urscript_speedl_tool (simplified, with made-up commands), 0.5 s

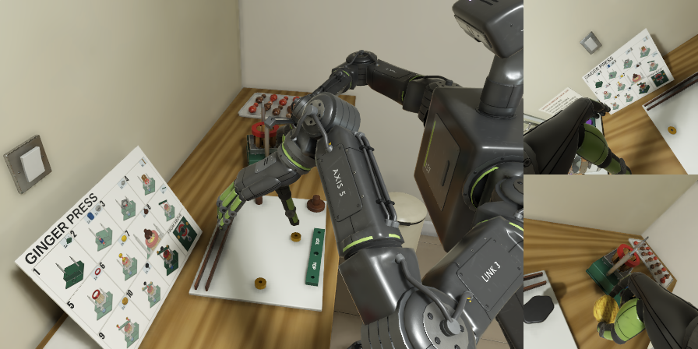R 67 611 1057, -1 100 -1, -34 1 94, 31, tips 15 15 124, 15 77 125, 6 44 65, -10 42 58, -22 41 53. L -7 429 535, 0 100 0, 99 0 -10, 96, tips 15 12 123, 21 -106 124, 4 -106 125, -13 -107 122, -28 -104 102. Base. Camera 736, -1 54 84, 100 1 0

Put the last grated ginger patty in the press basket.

right: speedl(in_tool([-0.065, 0.240, -0.083, 0.01, 0.00, -0.02]), a=5)
right: rq_move(213)
right: set_thumb([0.000, 0.000, 0.000])
right: set_index([0.000, 0.000, 0.000])
right: set_middle([0.000, 0.000, 0.000])
right: set_ring([0.000, 0.000, 0.000])
right: set_little([0.000, 0.000, 0.000])
left: speedl(in_tool([0.001, 0.000, 0.000, 0.00, 0.00, 0.00]), a=5)
left: rq_move(0)
left: set_thumb([0.000, 0.000, 0.000])
left: set_index([0.000, 0.000, 0.000])
left: set_middle([0.000, 0.000, 0.000])
left: set_ring([0.000, 0.000, 0.000])
left: set_little([0.000, 0.000, 0.000])
set_base([0.000, 0.000, 0.000])
